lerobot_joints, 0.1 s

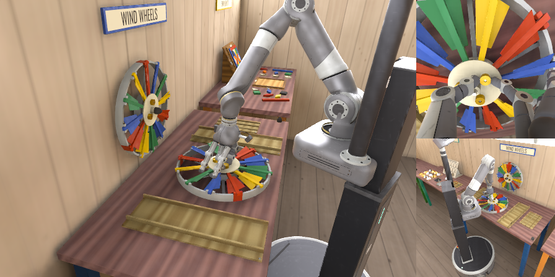R joints 0 34 46 128 -53 40 -31, 378 272 883, 0 2 -100, -14 99 2, 23, tips 0 -25 176, 30 124 157, 0 21 179, -30 125 157. Torso joints 770. Base. Camera -291 1059 1520, 63 -63 -46, -70 -71 2
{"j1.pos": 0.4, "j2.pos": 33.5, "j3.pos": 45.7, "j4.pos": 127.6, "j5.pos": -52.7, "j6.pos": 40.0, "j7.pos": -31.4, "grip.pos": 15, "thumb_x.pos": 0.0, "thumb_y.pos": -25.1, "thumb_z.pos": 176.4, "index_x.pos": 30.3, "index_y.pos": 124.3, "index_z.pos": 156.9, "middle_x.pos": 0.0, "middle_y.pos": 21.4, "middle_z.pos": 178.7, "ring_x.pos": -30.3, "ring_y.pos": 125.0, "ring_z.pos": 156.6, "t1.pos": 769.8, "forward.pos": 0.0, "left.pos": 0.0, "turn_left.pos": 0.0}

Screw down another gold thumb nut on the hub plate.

{"j1.pos": -1.4, "j2.pos": 32.8, "j3.pos": 43.6, "j4.pos": 127.8, "j5.pos": -50.6, "j6.pos": 38.4, "j7.pos": -22.5, "grip.pos": 5, "thumb_x.pos": 0.0, "thumb_y.pos": -16.5, "thumb_z.pos": 173.8, "index_x.pos": 30.3, "index_y.pos": 122.8, "index_z.pos": 158.3, "middle_x.pos": 0.0, "middle_y.pos": 12.7, "middle_z.pos": 175.2, "ring_x.pos": -30.3, "ring_y.pos": 123.5, "ring_z.pos": 158.0, "t1.pos": 769.5, "forward.pos": 0.0, "left.pos": 0.0, "turn_left.pos": 0.0}
